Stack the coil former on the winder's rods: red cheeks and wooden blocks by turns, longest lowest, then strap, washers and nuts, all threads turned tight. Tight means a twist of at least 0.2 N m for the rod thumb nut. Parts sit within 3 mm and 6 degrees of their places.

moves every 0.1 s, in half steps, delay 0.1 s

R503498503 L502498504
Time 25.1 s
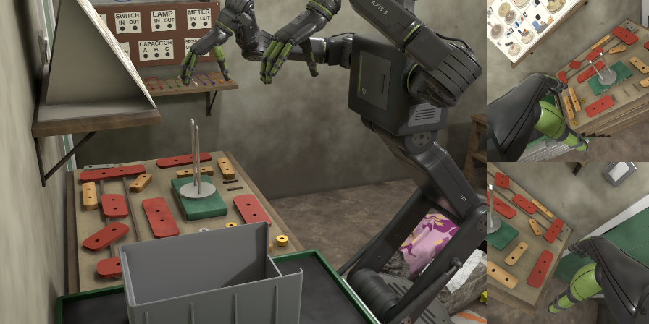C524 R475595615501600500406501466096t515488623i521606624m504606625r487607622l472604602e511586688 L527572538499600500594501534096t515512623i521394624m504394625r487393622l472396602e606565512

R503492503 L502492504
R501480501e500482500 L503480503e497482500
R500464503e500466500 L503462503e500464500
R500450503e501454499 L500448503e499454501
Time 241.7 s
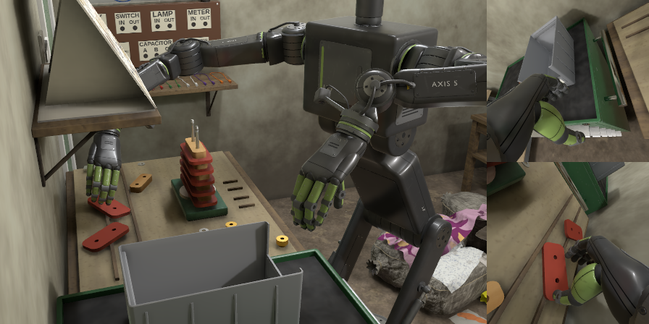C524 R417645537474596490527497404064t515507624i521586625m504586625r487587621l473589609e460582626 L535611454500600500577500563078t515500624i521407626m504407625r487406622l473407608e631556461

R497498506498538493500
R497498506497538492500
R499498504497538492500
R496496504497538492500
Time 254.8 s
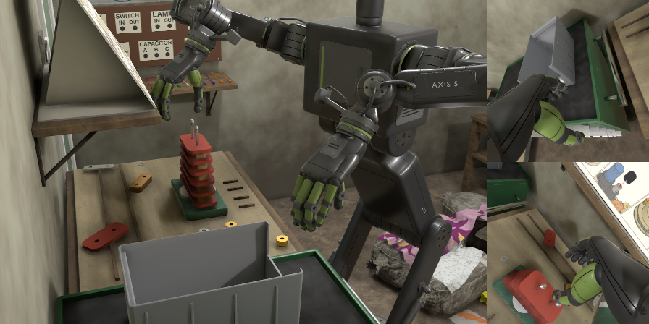C524 R466594539500600500422500437066t515506624i521587625m504587625r487588622l472589609e464549629 L535611454500600500577500563078t515500624i521407626m504407625r487406622l473407608e631556461

hold
hold
B500500497
B500500487
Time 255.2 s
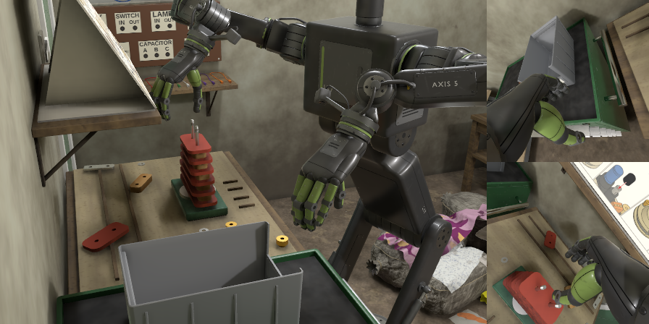C524 R466594539500600500422500437066t515506624i521587625m504587625r487588622l472589609e464549629 L535611454500600500577500563078t515500624i521407626m504407625r487406622l473407608e631556461

B500500472
B500501458
R499498504500500500500 B500501446
B500501437
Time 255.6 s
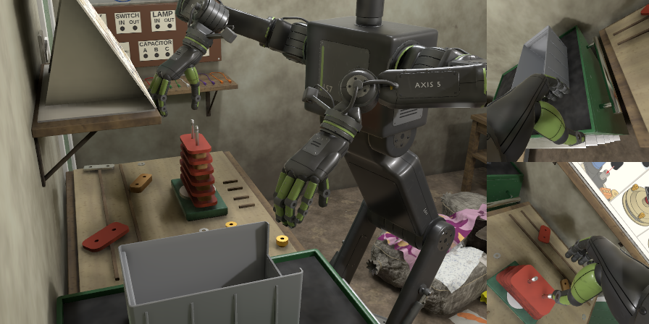C524 R463594548500600500418500443066t515506624i521587625m504587625r487588622l472589609e467549637 L526611457500600500582500557078t515500624i521407626m504407625r487406622l473407608e622556458

B500501431
B501501427
B501501426
B500501428
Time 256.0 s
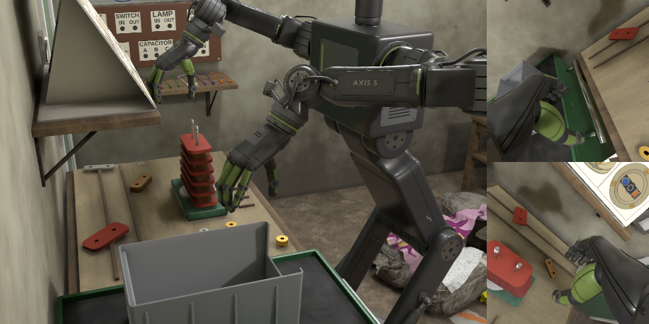C524 R458594575500600500407500463066t515506624i521587625m504587625r487588622l472589609e485549664 L498611473500600500593500537078t515500624i521407626m504407625r487406622l473407608e588556451

B500500433
B500500442
B500501452
B500501464
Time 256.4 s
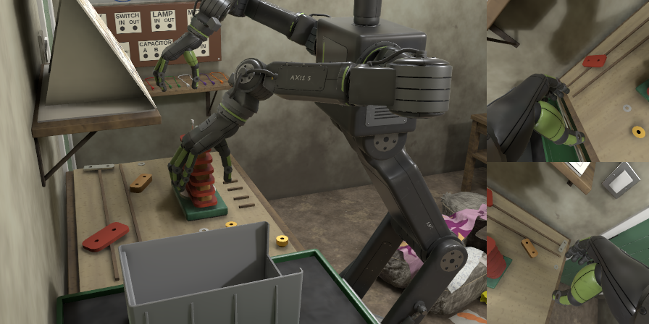C524 R459594599500600500402500482066t515506624i521587625m504587625r487588622l472589609e501549680 L479611491500600500598500519078t515500624i521407626m504407625r487406622l473407608e564556452

B500500478
hold
R503498500
hold
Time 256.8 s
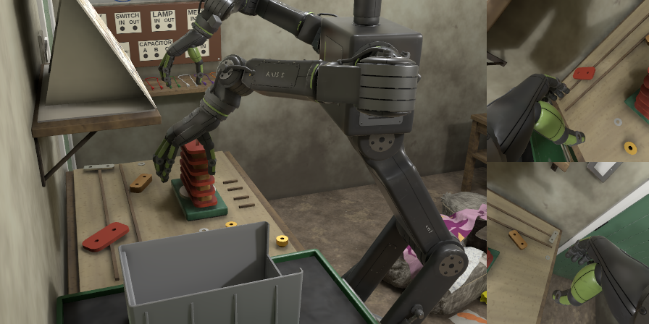C524 R460594605500600500401500487066t515506624i521587625m504587625r487588622l472589609e505549683 L474611497500600500599500513078t515500624i521407626m504407625r487406622l473407608e559556453

hold
hold
hold
R492514490500504500500t500505500i500495500m500495500r500495500l500496500 L492512503500506500500
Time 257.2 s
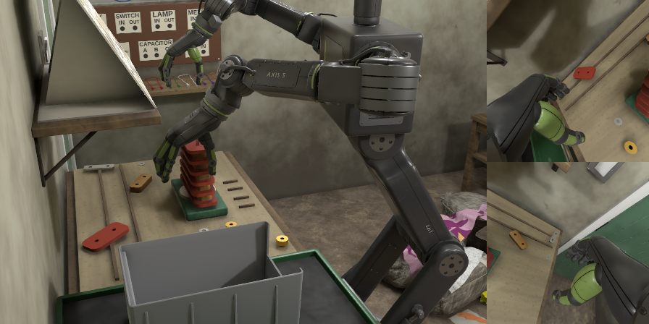C524 R460594605500600500401500487066t515506624i521587625m504587625r487588622l472589609e505549683 L474611496500600500599500513078t515500624i521407626m504407625r487406622l473407608e559556453

R483532477500508500500 L481530507503512500500
R470552462500512500500t499505500r500495500l500496500 L467550510504520498500
R462564452500514500500t500512499i500495499m500497499 L455562511506526497500
R458574446500516500500t500501500i500499500m500499500 L448568513506530497500
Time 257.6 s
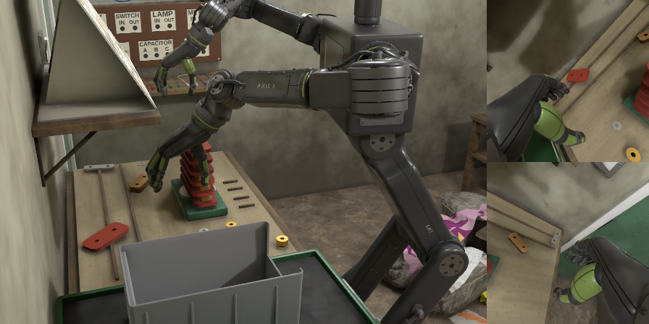C524 R454604598500600500400500495053t515513624i521581625m504582625r487582622l472585609e497552673 L467621498502600503600498499078t515500624i521407626m504407625r487406622l473407608e553558454

R457578443499518501500t500499500e456528420 L444568514504534498500
R456578441499520501500 L440564513504536498500
R456578444499520501500 L435558512503534497500
R458582446499518501500 L432546509501534499500
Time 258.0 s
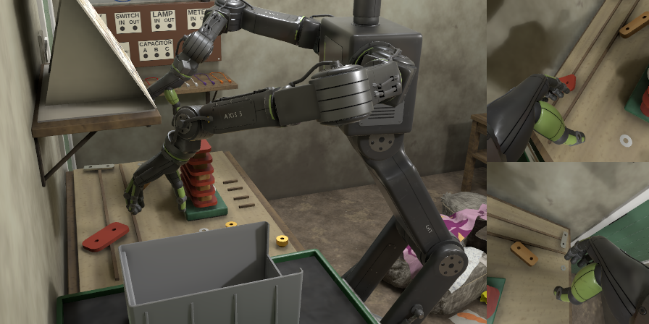C524 R445619586501600500400501508054t515513624i521581625m504581625r487582622l472584609e490557660 L455634500506600504597495477078t515500624i521407626m504407625r487406622l473407608e543561458

R459580447499516501500 L428534508501534499500
R464576454499516501500 L424520504501534499500
R471566463499512501500e492542434 L425508502501532499500
R482552478500508503500 L434500502501528499500
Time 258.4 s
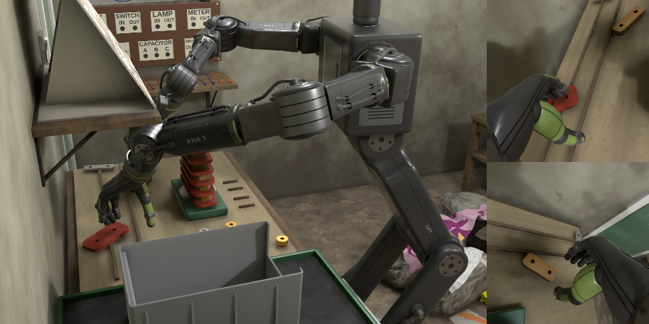C524 R436637575501600500402501520054t515513624i521581625m504581625r487582622l472584609e486569643 L439641501509599504588494454078t515500624i521407626m504407625r487406622l473407608e528570467

R492534490 L448500501501524499500
R501518499 L466506502500516500500
L483514501500508500500
hold
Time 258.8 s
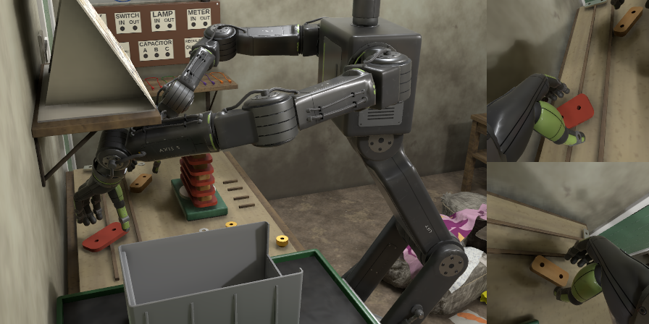C524 R434644573500600500402500522054t515513624i521581625m504581625r487582622l472584609e485574637 L428643502512599504580493440078t515500624i521407626m504407625r487406622l473407608e515580481

hold
L503498500
hold
R500498503
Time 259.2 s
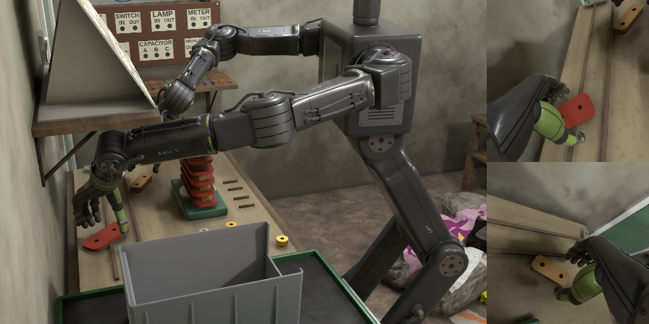C524 R434644573500600500402500522054t515513624i521581625m504581625r487582622l472584609e485574637 L428644501512599504580493440078t515500624i521407626m504407625r487406622l473407608e515580482

R502500504t500506500i500494500m500494500r500494500l500495500
R503512506t500512500i500488500m500488500r500488500l500489500
R505526507t500512500i500488500m500488500r500488500l500489500
R505530507t500507500i500496500m500497500r500494500
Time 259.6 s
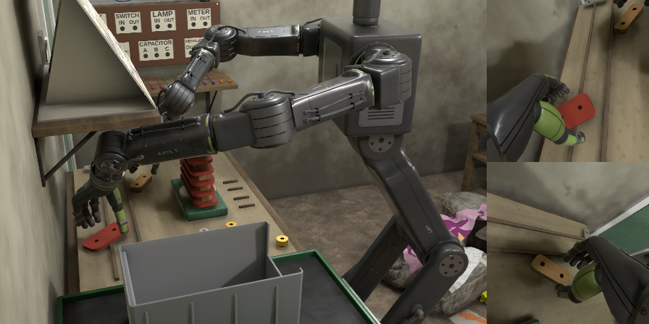C524 R434647573500600500402500522034t515522624i521571626m504571625r487572622l472575609e485575637 L428644501512599504580493440078t515500624i521407626m504407625r487406622l473407608e515580482

R503526506t501511498i500494499m500497499r500495500l500494500
R503514503t500502500i500497500m500496500
Rt500506498i500494499m500497499r500495500l500495500
Rt502524492i499485496m500493498
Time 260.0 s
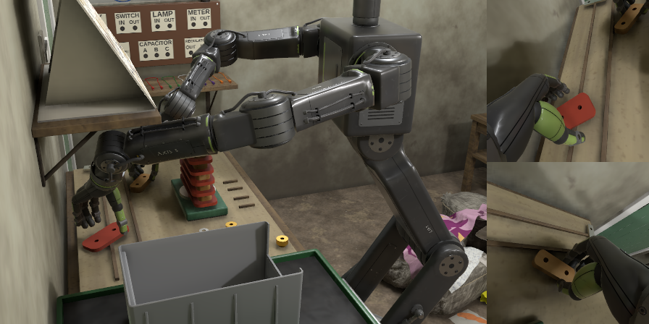C524 R434650574499600500402499522029t515526624i521569626m504569626r487567622l472569609e485578637 L428644501512599504580493440078t515500624i521407626m504407625r487406622l473407608e515580482

Rt505541481i499477492m500489496
R501500501t505542480i499476491m500488496
Ri499474490m501486495r500498500l500498500
Rt505539482i500474491m501486495l500508500
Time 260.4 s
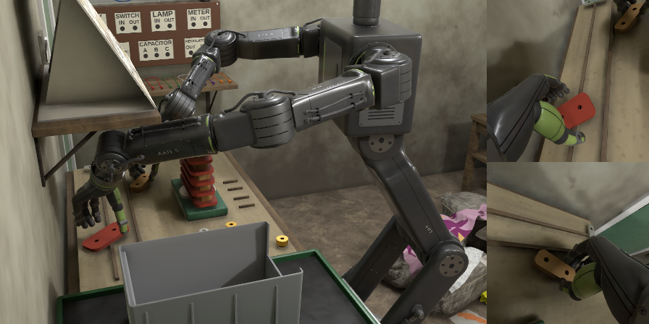C524 R434650573499600500402499522025t515529623i520569625m504569625r487564622l472566609e485578636 L428644501511599504580493440078t515500624i521407626m504407625r487406622l473407608e515580482

hold
Rt505539481
Ri498475491
R501500501499500499500
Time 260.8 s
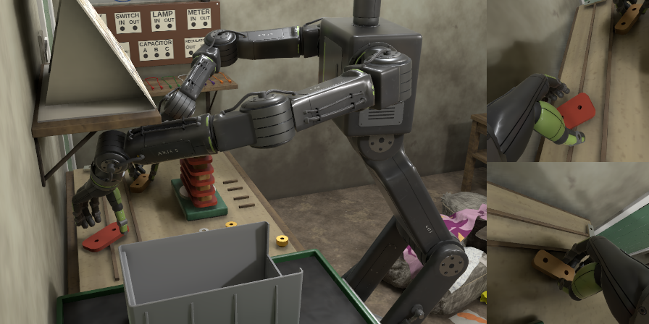C524 R434650574499600500402499522026t515528624i523568625m505569625r487563622l472575610e485578636 L428644501512599504580493440078t515500624i521407626m504407625r487406622l473407608e514580482

hold
L503496503
R503500503
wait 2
R503486503 L505498507
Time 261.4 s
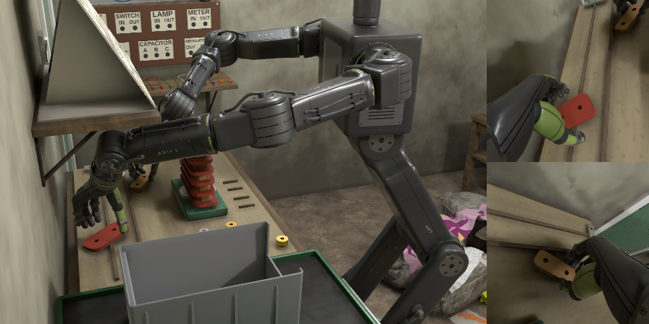C524 R434650573500600500402500522026t515528623i522568625m504569625r487563622l472575609e485578637 L428644501512599504580493440078t515500624i521407626m504407625r487406622l473407608e515580482

R506468500e500480497 L505498510e499496504
R510446495500496500500e499466501 L505492507e499492504
R519432491500490500500e500462506 L503484503e495496506
R530422484500486500500e500458508 L504494501e493502507
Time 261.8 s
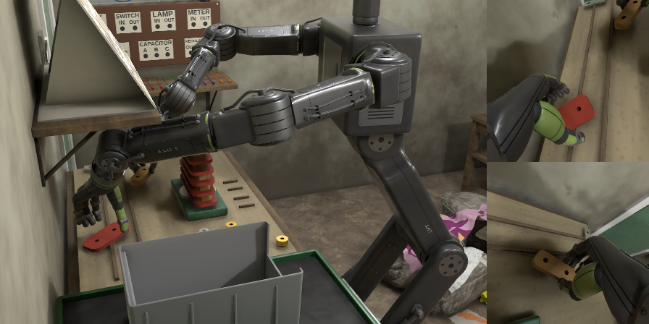C524 R436641572500600500402500519026t515528623i522569625m504569625r487563622l472575609e485571638 L428643502512599504580493440078t515500624i521407626m504407625r487406622l473407608e515579481

R539412478500482500500e503450508 L501502501
R543412474500478500500
R545412471500476500500 L503500503
R548414471500476500500
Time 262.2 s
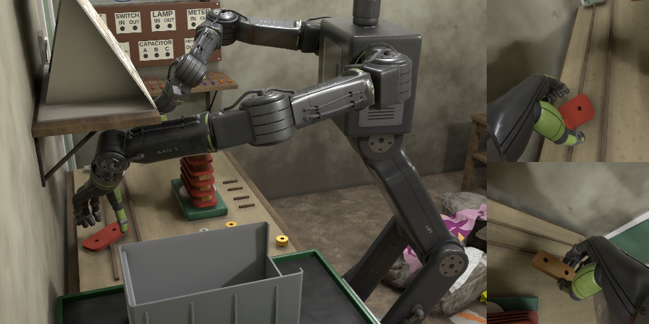C524 R444625567500600500400500506026t515528623i522569625m504569625r487563622l472575609e486563640 L428644502512599504580493440078t515500624i521407626m504407625r487406622l473407608e514579482

R549416469500478500500
R551416468500476500500e510452492
R551420468501476499500
R549428469500478500500
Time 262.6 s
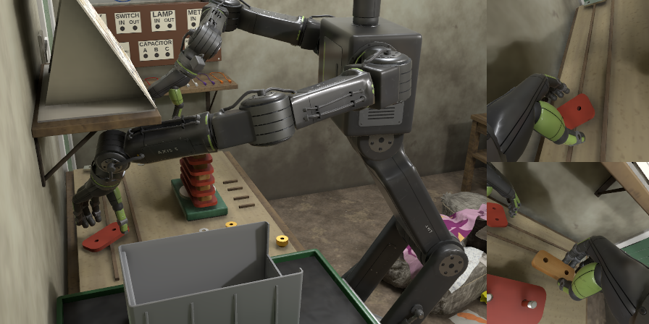C524 R455605559500600500401500486026t515528623i522569625m504569625r487563622l472575609e488551639 L428644502512599504580493440078t515500624i521407626m504407625r487406622l473407608e514579482

R547440472500480500500
R540454477500482500500
R532472483500486500500
R521494489500492500500
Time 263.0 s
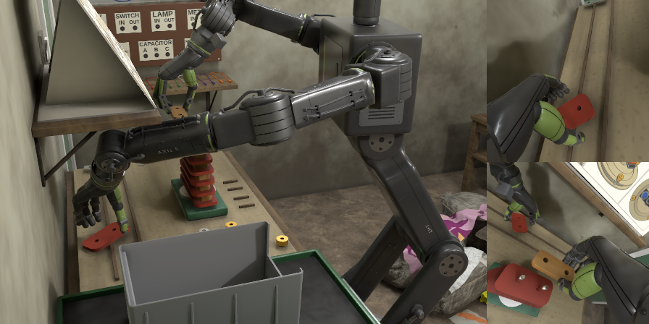C524 R463595553499600500404499473026t515528623i522569625m504569625r487563622l472575609e490546637 L428644502512599504580493440078t515500624i521407626m504407625r487406622l473407608e514579482

R512508495500496500500
R506510500
hold
hold
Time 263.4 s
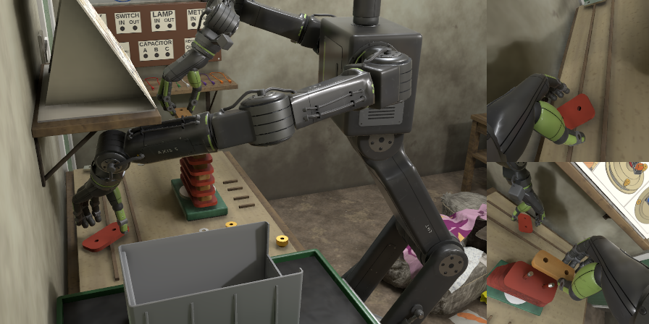C524 R465597552499600501404499471026t515528623i522569625m504569625r487563622l472575609e489547636 L428644502512599504580493440078t515500624i521407626m504407625r487406622l473407608e514579482

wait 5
R502496504
hold
hold
hold
R510498504 L500496506500502500500m500499500l499497499
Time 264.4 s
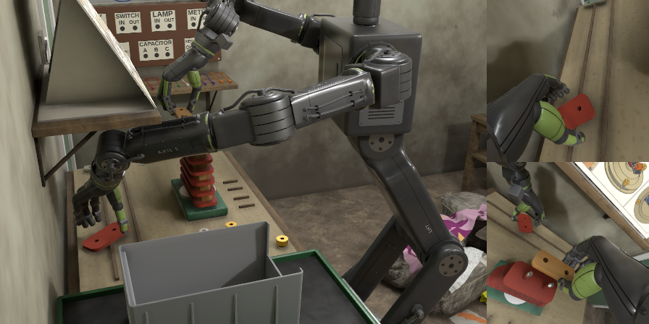C524 R465597552499600501404499471026t515528623i522569625m504569625r487563622l472575609e489547636 L428644502512599504580493440078t515500624i521407626m504407625r487406622l473407608e514579482

R519500503499500501500 L499498507
R523500504 L500508508
R524502503500502503500 L503520506
R521502503 L504526501
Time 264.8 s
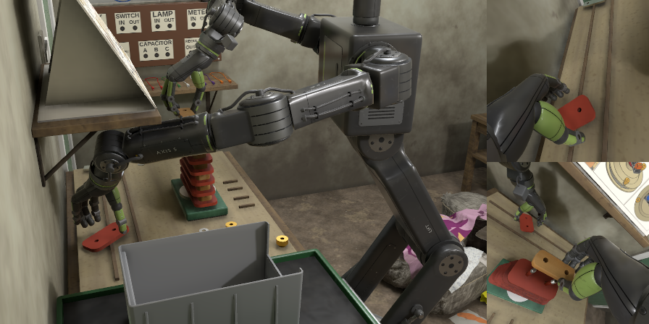C524 R467597552499600500404499471026t515528623i522569625m504569625r487563622l472575609e489547637 L428645503512599504579493440078t515500624i521407626m504406625r487406622l472404607e513580484

R517504502 L503522500
R511504502 L503512503
R509504502 L503502506
R504506504 L504500504500500500500
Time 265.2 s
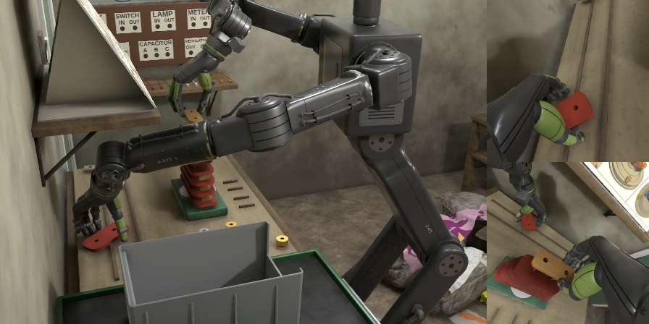C524 R471598552498600500404498472026t515528623i522569625m504569625r487563622l472575609e489547636 L428650503511599504580493440078t515500624i521407626m504407625r487406622l472404607e513583485

R502508504499500501500
R500510503e500502500
R501512501
R504516501 Lm500498501
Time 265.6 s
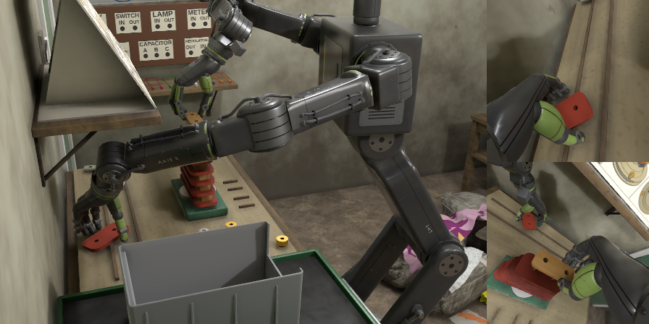C524 R471600552497600500404497472026t515528623i522569625m504569625r487563622l472575609e489547636 L427650503511599505580494440078t515500624i521407626m504407625r487406622l472404607e513583485

R503518503
R500512503
Lm501498500
Lm501497500
